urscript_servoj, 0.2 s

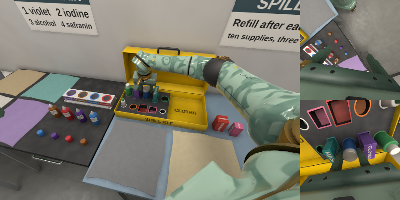R joints 77 37 -83 71 -145 94 -130, 598 -312 86, 19 -17 -97, 68 73 0, 42. L joints 108 43 -87 95 145 -126 98, 485 226 319, 0 0 -100, 0 100 0, 110. Torso joints 381. Base. Head -31 46. Camera 121 -42 569, 59 -36 -72, -52 -85 0
servoj([1.3498, 0.6541, -1.4439, 1.2352, -2.5297, 1.6438, -2.2608]) # right
rq_move(158) # right
servoj([1.8848, 0.7545, -1.5171, 1.6612, 2.5316, -2.1975, 1.7050]) # left
rq_move(0) # left
set_torso([0.381])
set_base([0.000, 0.000, 0.0000])
set_head([-0.5492, 0.8000])

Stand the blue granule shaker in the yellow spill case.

servoj([1.3493, 0.6558, -1.4440, 1.2355, -2.5287, 1.6430, -2.2618]) # right
rq_move(124) # right
set_base([0.000, 0.000, -0.0001])
